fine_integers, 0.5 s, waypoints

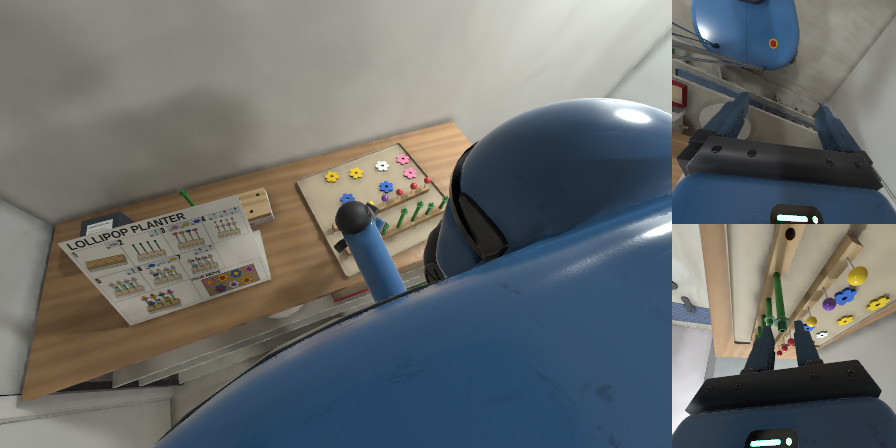R 344 -351 149, 18 -50 -84, 94 34 0, 30. L 137 215 74, 0 0 -100, 0 100 0, 94. Base. Camera 84 -38 824, 41 -29 -87, -58 -82 0
34408,-35090,14877,15149,21679,-4408,2974,13739,21504,7377,-20,-31404,17,9400,0,0,0

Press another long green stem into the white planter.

34415,-35083,14718,15138,21685,-4393,0,13750,21503,7373,-20,-31403,17,9400,1,11,0
